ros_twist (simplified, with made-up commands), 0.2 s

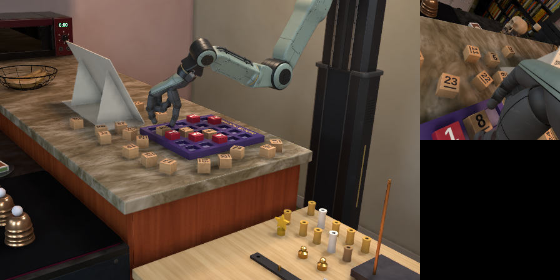R 715 -89 69, -1 -1 -100, 60 -80 0, 26, tips 19 25 149, 20 87 150, 8 53 90, -13 49 80. Base. Camera 1623 1278 585, -59 -73 -33, -78 62 4

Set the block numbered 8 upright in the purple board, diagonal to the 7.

twist: {linear: {x: 0.004, y: -0.002, z: 0.006}, angular: {x: 0.03, y: -0.02, z: 1.22}}
gripper: {position: 0.026}
thumb: {thumb_x: 0.000, thumb_y: 0.000, thumb_z: 0.000}
index: {index_x: 0.000, index_y: 0.000, index_z: 0.000}
middle: {middle_x: 0.000, middle_y: 0.000, middle_z: 0.000}
ring: {ring_x: 0.000, ring_y: 0.000, ring_z: 0.000}
cmd_vel: {linear: {x: 0.000, y: 0.000}, angular: {z: 0.00}}
